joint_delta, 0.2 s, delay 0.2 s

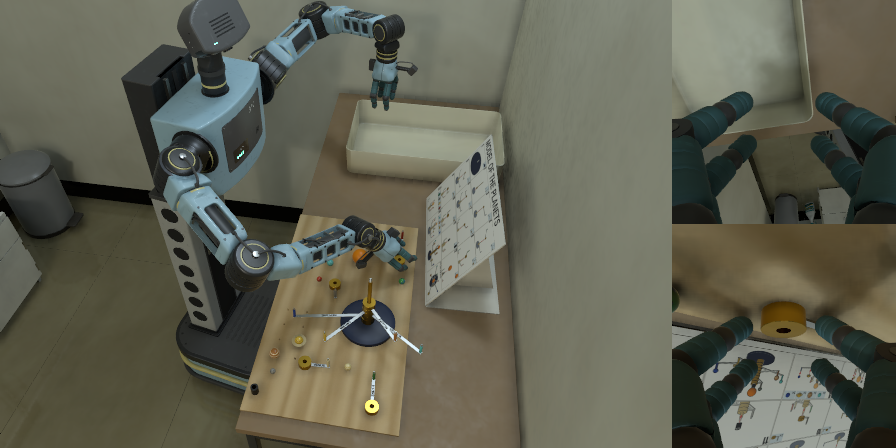R joints 64 31 -88 89 53 -38 -69, 567 0 34, 45 49 -75, -73 68 0, 43, tips 19 -29 131, 19 30 131, -19 29 131, -19 -29 131. L joints 144 82 -126 115 104 -103 122, 387 372 271, 0 0 -100, 0 -100 0, 43, tips 19 30 131, 19 -29 131, -19 -29 131, -19 29 131. Torso joints 669. Base. Camera 738 -1008 1175, -24 66 -71, 94 34 0

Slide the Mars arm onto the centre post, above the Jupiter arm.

R499500500500498501501478t500511500i500488500m500488500r500512500 L500500500500500500500501t500500500i500500501m500500501r500500501 B500500500
